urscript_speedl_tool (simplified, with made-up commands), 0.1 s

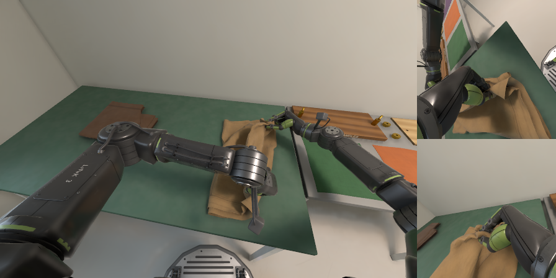R 251 460 506, -90 40 17, 13 -13 98, 2, tips 16 26 124, 23 43 123, 6 43 124, -10 43 56, -22 41 51. L 132 484 212, -24 93 27, -97 -24 -5, 0, tips 15 -39 125, 22 -51 126, 2 -48 126, -13 -47 122, -28 -49 109. Base. Head 0 48. Camera 1310, 0 75 67, 100 0 0

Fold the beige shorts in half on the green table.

right: speedl(in_tool([-0.023, -0.001, 0.000, -0.01, 0.12, 0.02]), a=5)
right: rq_move(255)
right: set_thumb([0.000, 0.000, 0.000])
right: set_index([0.000, 0.000, 0.000])
right: set_middle([0.000, 0.000, 0.000])
right: set_ring([0.000, 0.000, 0.000])
right: set_little([0.000, 0.000, 0.000])
left: speedl(in_tool([0.002, -0.011, 0.011, -0.07, -0.04, 0.01]), a=5)
left: rq_move(255)
left: set_thumb([0.000, 0.000, 0.000])
left: set_index([0.000, 0.000, 0.000])
left: set_middle([0.000, 0.000, 0.000])
left: set_ring([0.000, 0.000, 0.000])
left: set_little([0.000, 0.000, 0.000])
set_base([0.000, 0.000, 0.00])
set_head([0.00, 0.00])
